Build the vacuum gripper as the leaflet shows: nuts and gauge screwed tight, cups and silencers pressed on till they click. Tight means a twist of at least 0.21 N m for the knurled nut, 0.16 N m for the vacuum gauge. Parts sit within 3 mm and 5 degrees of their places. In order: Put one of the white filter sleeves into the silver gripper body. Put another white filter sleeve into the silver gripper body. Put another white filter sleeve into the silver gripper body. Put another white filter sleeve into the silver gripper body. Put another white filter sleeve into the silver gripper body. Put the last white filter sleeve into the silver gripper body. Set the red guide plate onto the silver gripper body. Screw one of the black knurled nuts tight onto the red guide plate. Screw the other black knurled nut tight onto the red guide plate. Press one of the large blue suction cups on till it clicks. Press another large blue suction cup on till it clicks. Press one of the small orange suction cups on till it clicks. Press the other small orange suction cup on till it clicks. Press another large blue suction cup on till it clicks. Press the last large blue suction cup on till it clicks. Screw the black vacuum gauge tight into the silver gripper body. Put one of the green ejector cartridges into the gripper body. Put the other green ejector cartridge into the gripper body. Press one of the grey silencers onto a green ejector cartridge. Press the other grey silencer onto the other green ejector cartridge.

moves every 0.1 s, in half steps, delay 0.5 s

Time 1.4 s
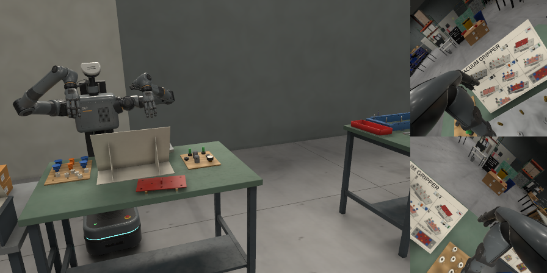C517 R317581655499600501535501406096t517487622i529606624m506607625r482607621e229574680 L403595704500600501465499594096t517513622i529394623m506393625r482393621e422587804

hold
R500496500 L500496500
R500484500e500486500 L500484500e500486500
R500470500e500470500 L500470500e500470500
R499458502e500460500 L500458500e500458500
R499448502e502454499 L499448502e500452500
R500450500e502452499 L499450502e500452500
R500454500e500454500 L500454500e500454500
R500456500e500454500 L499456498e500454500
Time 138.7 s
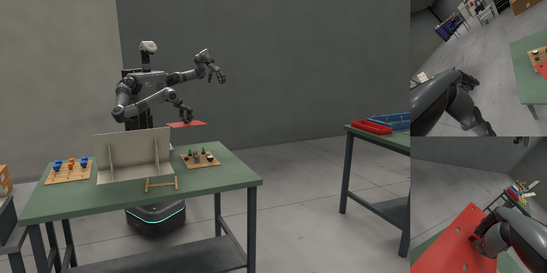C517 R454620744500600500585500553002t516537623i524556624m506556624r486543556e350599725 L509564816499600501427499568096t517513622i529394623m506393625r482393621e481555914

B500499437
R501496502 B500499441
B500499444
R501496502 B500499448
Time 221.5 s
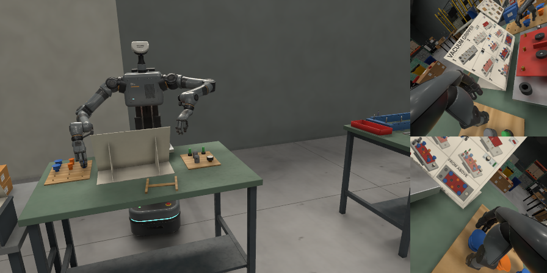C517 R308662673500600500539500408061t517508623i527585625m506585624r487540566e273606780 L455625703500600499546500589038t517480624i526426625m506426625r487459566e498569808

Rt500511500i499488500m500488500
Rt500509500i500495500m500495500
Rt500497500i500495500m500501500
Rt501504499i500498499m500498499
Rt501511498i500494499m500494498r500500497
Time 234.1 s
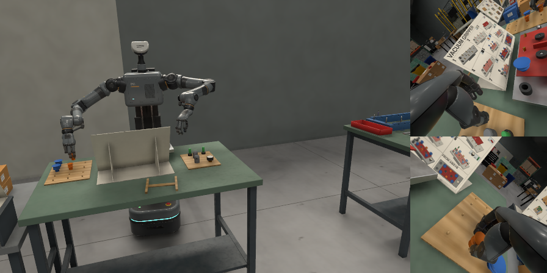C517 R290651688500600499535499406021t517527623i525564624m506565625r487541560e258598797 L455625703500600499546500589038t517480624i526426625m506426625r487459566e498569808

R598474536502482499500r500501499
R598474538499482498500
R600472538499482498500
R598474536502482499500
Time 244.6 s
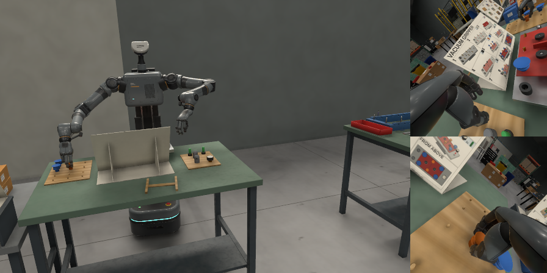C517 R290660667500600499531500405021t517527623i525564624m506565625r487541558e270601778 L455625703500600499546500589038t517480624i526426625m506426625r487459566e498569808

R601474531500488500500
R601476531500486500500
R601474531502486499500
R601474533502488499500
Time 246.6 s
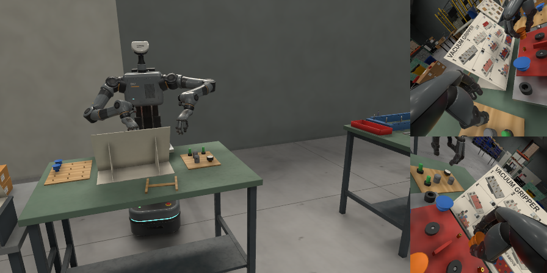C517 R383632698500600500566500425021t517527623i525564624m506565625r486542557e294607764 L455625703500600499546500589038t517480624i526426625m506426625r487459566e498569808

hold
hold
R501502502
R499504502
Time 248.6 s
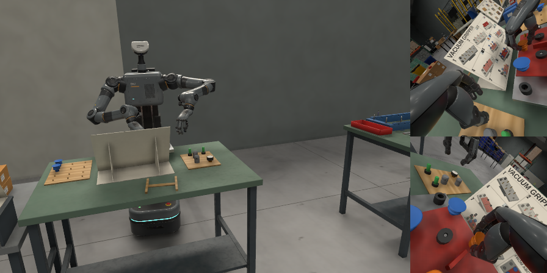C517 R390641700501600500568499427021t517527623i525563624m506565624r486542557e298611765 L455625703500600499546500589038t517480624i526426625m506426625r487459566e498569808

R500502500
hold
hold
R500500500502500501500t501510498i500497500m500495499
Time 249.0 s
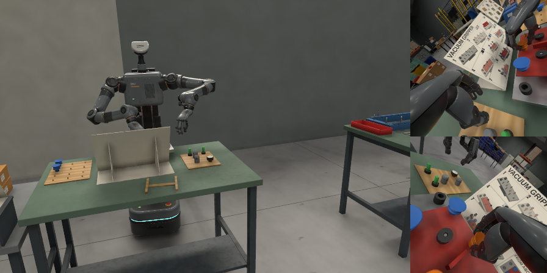C517 R390641700501600499568499427021t517527623i525563624m506565624r486542557e298611765 L455625703500600499546500589038t517480624i526426625m506426625r487459566e498569808

Rt500501500i500499500m500499500
R500498500t500499500i500501500m500501500
Rt500499500i500502500m500502500
R500498500t500498500i500502500m500502500
R500494500t500498500i500503500m500503500
R498476501t500492500i501508500m500509500r500499503
R492460500t500488499i501514500m500513499r500498506
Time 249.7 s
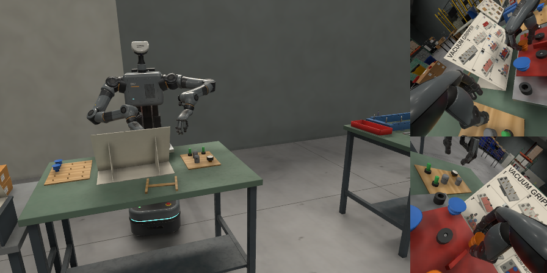C517 R390641700500600500568500427023t517525624i525564624m506565625r486542557e298610764 L455625703500600499546500589038t517480624i526426625m506426625r487459566e498569808

R465458495500498500500t500486500i502517501m500516500r500498507
R433468490500496500500i501512500r500499506
R409486487500494500500m500506500r500500504
R400502485500492500500
R400512485500494500500i500501500
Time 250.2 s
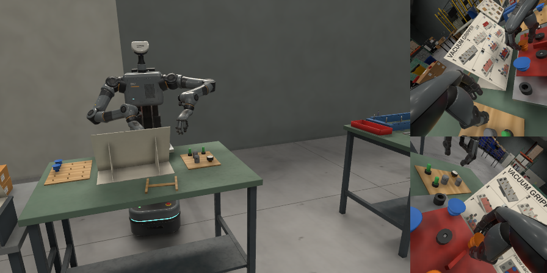C517 R390637700500600500568500427034t517520624i526570624m506572625r487542558e298609763 L455625703500600499546500589038t517480624i526426625m506426625r487459566e498569808

R400516485500494500500r500500501
R400520485501494502500
R398520486501494502500
R398520486500494500500
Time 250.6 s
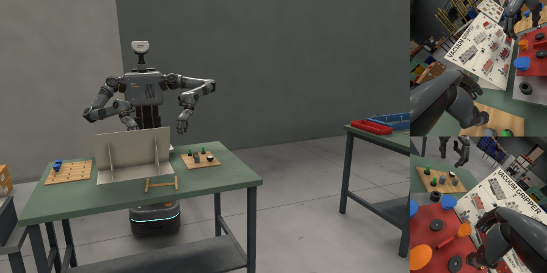C517 R375632698500600500571500429060t516508624i527584625m506585625r487540565e285606768 L455625703500600499546500589038t517480624i526426625m506426625r487459566e498569808

R398520486500494500500
R400520485501494502500
R399518483501494502500
R399518483500494500500
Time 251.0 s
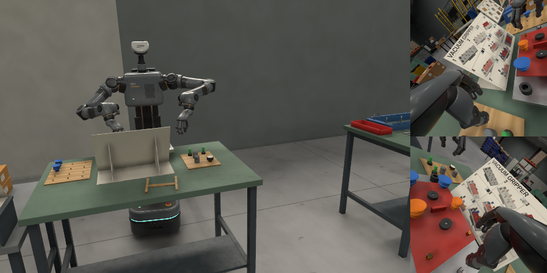C517 R353636694500600500574500432061t516508624i527585625m506585625r487540567e273602776 L455625703500600499546500589038t517480624i526426625m506426625r487459566e498569808

R400520485500494500500
R400518485500494500500
R398520486501494502500
R400520485501494502500
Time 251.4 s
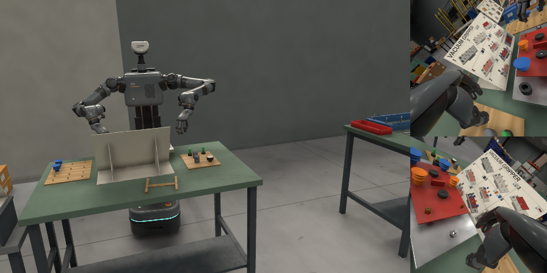C517 R333640691500600500577500436061t516508624i527585625m506585625r487540567e267599781 L455625703500600499546500589038t517480624i526426625m506426625r487459566e498569808

R400520485501494502500
R400518485500494500500
R402518487500494500500
R411518488501496502500
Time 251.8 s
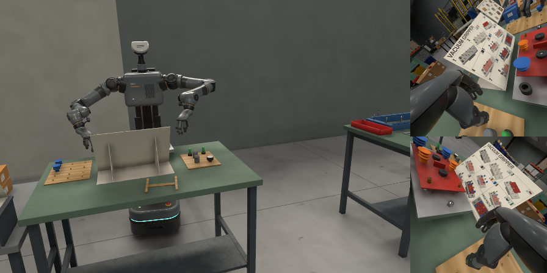C517 R308645687500600500580500440061t516508624i527585625m506585625r487540567e262595785 L455625703500600499546500589038t517480624i526426625m506426625r487459566e498569808

R419516488501496502500
R432514488501496502500
R445514491
R461518495501498502500
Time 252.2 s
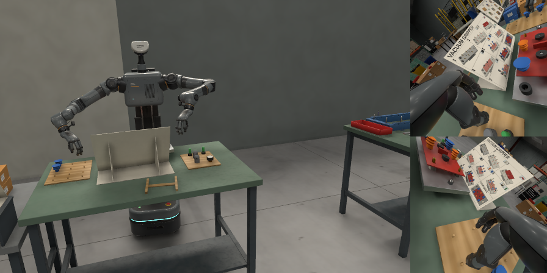C517 R289649684500600500582500443061t516508624i527585625m506585625r487540567e262593783 L455625703500600499546500589038t517480624i526426625m506426625r487459566e498569808

R477520498
R489512499
hold
R498500501500500500500
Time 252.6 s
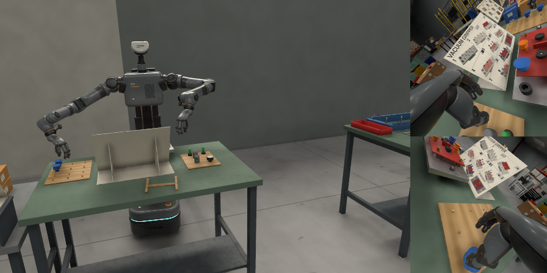C517 R270652681500600500584500446061t516508624i527585625m506585625r487540567e265592776 L455625703500600499546500589038t517480624i526426625m506426625r487459566e498569808

hold
hold
R502512501
R502526501
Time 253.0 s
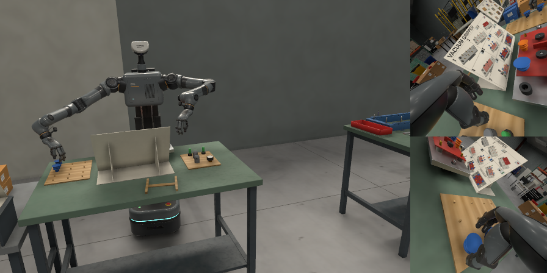C517 R266656681499600501585501447061t516508624i527585625m506585625r487540567e267592773 L455625703500600499546500589038t517480624i526426625m506426625r487459566e498569808

R502530501498500499500
R500524500
R500514500500500500500
R500504500
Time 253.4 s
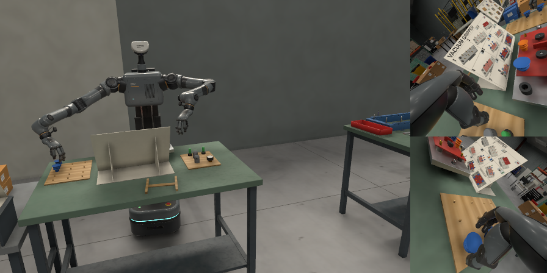C517 R265656681500600501585501447061t516508624i527585625m506585625r487540567e268592773 L455625703500600499546500589038t517480624i526426625m506426625r487459566e498569808

hold
hold
Rt500505500i499495500m500494500
Rt500511500i499489500m500489500
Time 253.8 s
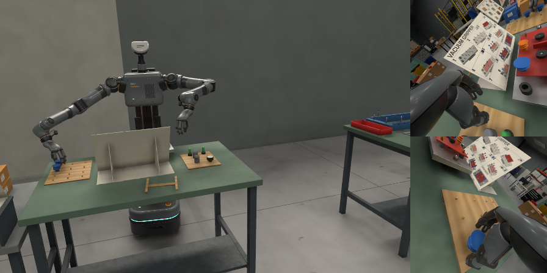C517 R266661681500600500585500447061t516508624i527585625m506585625r487540567e269594773 L455625703500600499546500589038t517480624i526426625m506426625r487459566e498569808

Rt500511500i499488500m500488500
Rt500511500i499488500m500488500
Rt500509500i499495500m500495500
Rt500498500i500495500
Rt501504499i500497499m500497499r500500499
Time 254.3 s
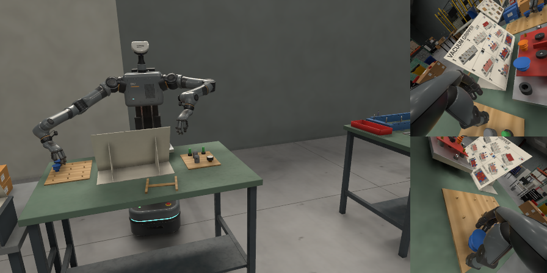C517 R266662681500600500585500447056t516510624i527583625m506583625r487540567e270594772 L455625703500600499546500589038t517480624i526426625m506426625r487459566e498569808

Rt501512497i500494498m500493497r500500497
Rt502517496i500495498
Rt501512497i500496499m500495498r500500497
Rt501513498i499493499m500493499r500500497
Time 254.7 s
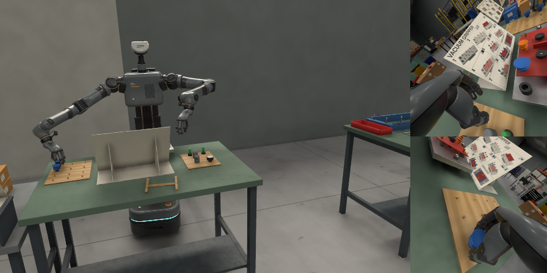C517 R266662681500600500585500447036t516520624i526572625m506572625r487540567e270594772 L455625703500600499546500589038t517480624i526426625m506426625r487459566e498569808

Rt501512498r500500497
Rr500500497
hold
Rm500493498r500500497
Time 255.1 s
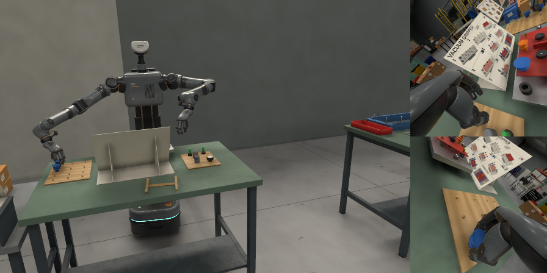C517 R266662681500600500585500447034t517521623i526571624m506571624r487540564e270594772 L455625703500600499546500589038t517480624i526426625m506426625r487459566e498569808

R501488502
R501468502
R512452505r500501498
R535446513e467488537
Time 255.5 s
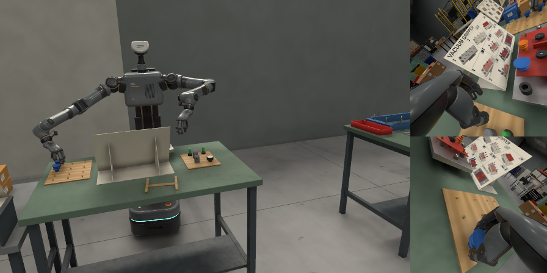C517 R266662681500600500585500447034t517520623i526570624m506571625r487540560e270594772 L455625703500600499546500589038t517480624i526426625m506426625r487459566e498569808

R561452524500498500500e464490548
R582468532500496500500t501514498r500502499e470498548
R594478535t501516497i499492498m500491497e477502544
R595480535499498498500t501518496e481500537
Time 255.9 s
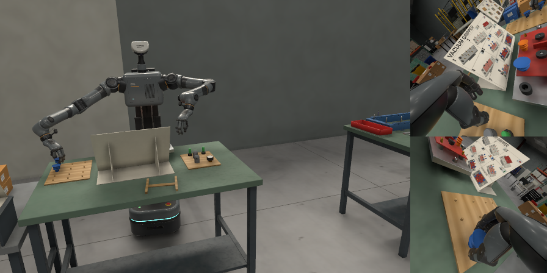C517 R266657681500600500585500447034t517520623i526570624m506571625r487540558e268593773 L455625703500600499546500589038t517480624i526426625m506426625r487459566e498569808

R593480534499496498500i499491498m500490497
R594480535t502519496
R594480535t502518496
R594482535502498499500
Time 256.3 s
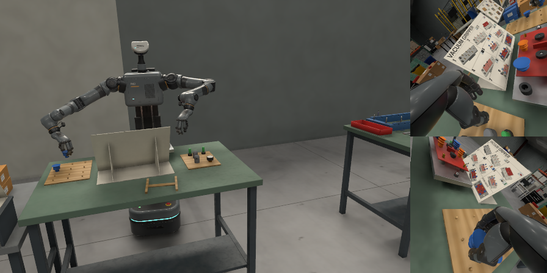C517 R280649687499600500586501448034t516520623i526570624m506571625r486542556e261591783 L455625703500600499546500589038t517480624i526426625m506426625r487459566e498569808

R594482535502496499500
R594480535
R594480535499496498500
R594482535
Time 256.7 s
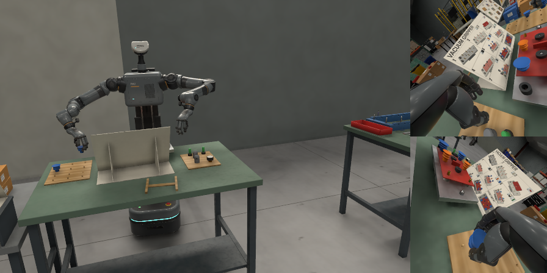C517 R301644694500600500587500450033t516520623i526570624m506571625r486543556e258591790 L455625703500600499546500589038t517480624i526426625m506426625r487459566e498569808

R594482535
R593480534500498500500
R586482531500496500500
R577484530
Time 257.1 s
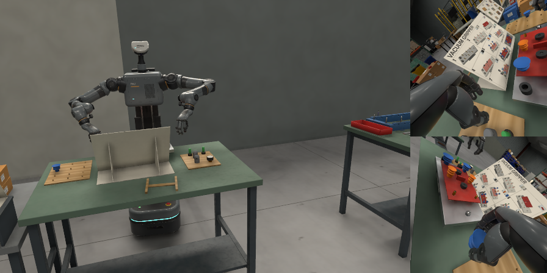C517 R321640702500600500587500451033t516520623i526570624m506571625r486543556e258592791 L455625703500600499546500589038t517480624i526426625m506426625r487459566e498569808

R568488526499498498500
R559494523
R545502518
R531510512
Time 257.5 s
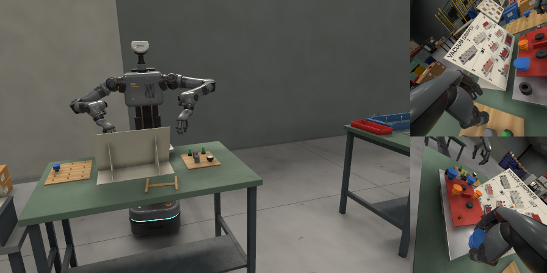C517 R341636710500600500588500453033t516520623i526570624m506571625r486543556e261595787 L455625703500600499546500589038t517480624i526426625m506426625r487459566e498569808

R518512505500498500500
R507506502
hold
hold
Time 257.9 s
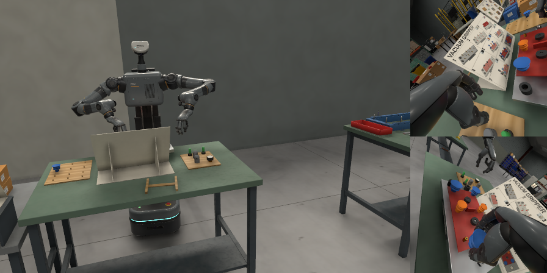C517 R356634716500600500589500454033t516520623i526570624m506571625r486543556e266600782 L455625703500600499546500589038t517480624i526426625m506426625r487459566e498569808

hold
R500502500
R500508500
R501510502
